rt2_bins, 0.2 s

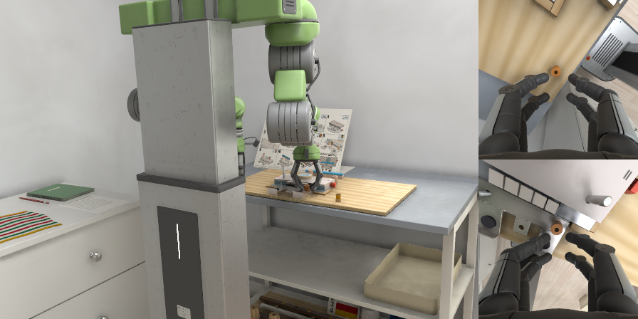R 417 -58 50, -7 -4 -100, 46 -89 0, 22, tips 19 -19 146, 18 19 147, -18 19 147, -18 -19 147. L 390 222 64, 1 0 -100, -87 -50 0, 29, tips 18 23 147, 18 -22 147, -18 -22 146, -18 22 147. Base. Camera -973 -782 485, 79 58 -21, 58 -81 -5

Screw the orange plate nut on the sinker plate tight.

0 137 127 128 128 128 128 213 128 128 128 128 130 128 128 128 128 128 128 128 128 128 128 128 128 128 195 128 128 128 128 128 128 128 128 128 128 128 128 128 128 128
